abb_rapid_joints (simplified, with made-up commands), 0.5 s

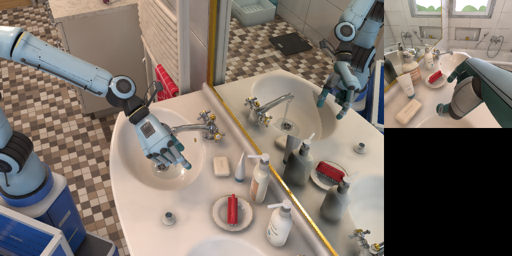R joints 74 -5 11 112 112 -31 -50, 345 -637 999, 25 -52 -82, -79 -60 14, 41, tips 18 17 148, 18 100 149, 7 52 88, -12 48 79, -25 46 71. Camera -301 -926 1822, 66 26 -71, 38 -93 0
MoveAbsJ [74.1,-4.9,10.9,111.6,111.6,-30.8,-50.2], v10, fine, tool0;
g_MoveTo 40.6;
Set_thumb [18.0,17.4,148.1];
Set_index [18.4,99.9,149.4];
Set_middle [6.9,51.8,88.1];
Set_ring [-11.6,47.8,78.8];
Set_little [-25.5,45.9,71.2];

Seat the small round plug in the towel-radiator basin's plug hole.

MoveAbsJ [87.9,-4.5,10.5,114.1,118.1,-23.9,-55.3], v300, fine, tool0;
g_MoveTo 28.1;
Set_thumb [18.0,26.2,147.1];
Set_index [18.4,85.2,148.4];
Set_middle [6.9,51.8,88.0];
Set_ring [-11.6,47.9,77.7];
Set_little [-25.2,46.0,71.2];
